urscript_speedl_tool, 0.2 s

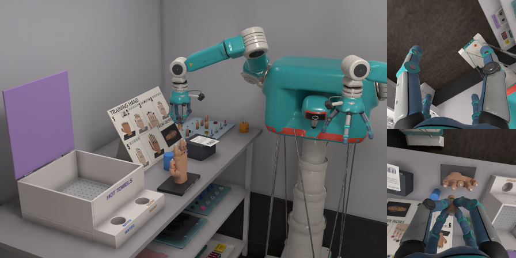R -52 655 1797, -1 100 1, -90 0 -43, 12, tips 0 -12 123, 13 0 123, 0 13 123, -12 0 122. L 495 572 1452, 0 100 0, -93 0 36, 126, tips 0 73 123, 73 0 123, 0 -73 123, -73 0 123. Base. Camera 921, 0 36 93, 100 0 0

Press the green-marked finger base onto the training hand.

speedl(in_tool([0.105, 0.062, 0.100, 0.00, 0.00, 0.00]), a=5) # right
rq_move(254) # right
set_thumb([0.000, 0.000, 0.000]) # right
set_index([0.000, 0.000, 0.000]) # right
set_middle([0.000, 0.000, 0.000]) # right
set_ring([0.000, 0.000, 0.000]) # right
speedl(in_tool([0.002, 0.000, 0.001, 0.00, 0.00, 0.00]), a=5) # left
rq_move(0) # left
set_thumb([0.000, 0.000, 0.000]) # left
set_index([0.000, 0.000, 0.000]) # left
set_middle([0.000, 0.000, 0.000]) # left
set_ring([0.000, 0.000, 0.000]) # left
set_base([0.000, 0.000, 0.00])
